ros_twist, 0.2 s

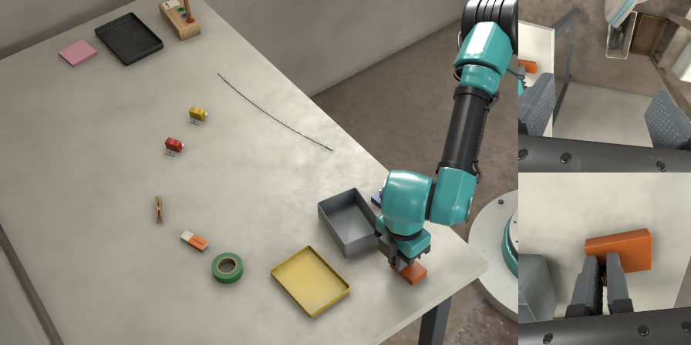R 790 65 831, 0 1 -100, 0 100 1, 9. L 604 317 1119, 0 0 -100, 0 100 0, 94. Camera 1404 612 2021, -34 -57 -75, -80 60 -9

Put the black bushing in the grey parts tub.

right_twist: {linear: {x: 0.000, y: 0.000, z: 0.029}, angular: {x: 0.00, y: 0.00, z: 0.00}}
right_gripper: {position: 0.000}
left_twist: {linear: {x: 0.000, y: 0.000, z: 0.000}, angular: {x: 0.00, y: 0.00, z: 0.00}}
left_gripper: {position: 0.094}
